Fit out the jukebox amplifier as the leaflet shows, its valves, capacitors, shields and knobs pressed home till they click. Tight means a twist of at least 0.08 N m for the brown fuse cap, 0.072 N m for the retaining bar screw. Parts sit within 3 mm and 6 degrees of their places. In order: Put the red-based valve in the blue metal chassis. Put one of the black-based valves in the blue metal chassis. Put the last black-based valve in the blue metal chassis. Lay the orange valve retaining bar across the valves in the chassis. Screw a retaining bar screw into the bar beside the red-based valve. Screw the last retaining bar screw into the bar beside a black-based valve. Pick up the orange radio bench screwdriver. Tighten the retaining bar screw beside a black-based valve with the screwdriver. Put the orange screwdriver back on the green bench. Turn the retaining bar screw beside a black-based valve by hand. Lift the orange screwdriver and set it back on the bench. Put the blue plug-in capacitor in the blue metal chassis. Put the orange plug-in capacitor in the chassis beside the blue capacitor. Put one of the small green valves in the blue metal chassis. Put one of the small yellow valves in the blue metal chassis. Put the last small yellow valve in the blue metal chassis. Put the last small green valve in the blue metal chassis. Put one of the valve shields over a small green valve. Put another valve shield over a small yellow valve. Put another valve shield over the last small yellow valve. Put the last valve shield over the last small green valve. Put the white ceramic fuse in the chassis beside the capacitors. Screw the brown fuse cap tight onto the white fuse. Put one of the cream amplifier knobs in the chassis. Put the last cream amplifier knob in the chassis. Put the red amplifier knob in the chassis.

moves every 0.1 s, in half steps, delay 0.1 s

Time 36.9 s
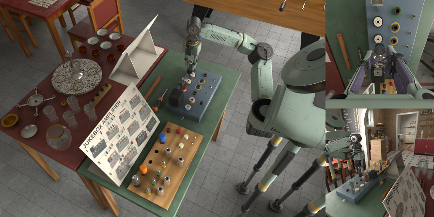C552 R534753521500600499589500454031e618718501

R497560503e508530509
R498538499e507518504
R500516500
hold
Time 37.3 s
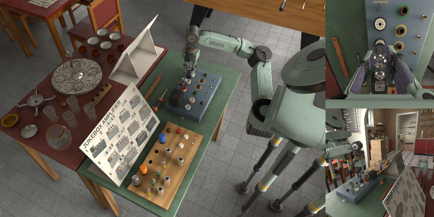C552 R533762522500600500589500454031e619722502

hold
R498500499
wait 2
R500502500
R500506500
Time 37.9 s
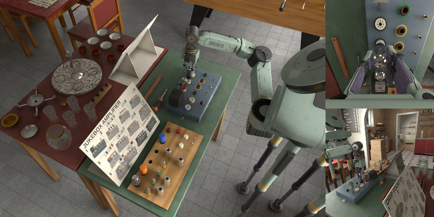C552 R533762522500600500589500454031e619722502

R500510500
R502512499
R502512499
R500510500
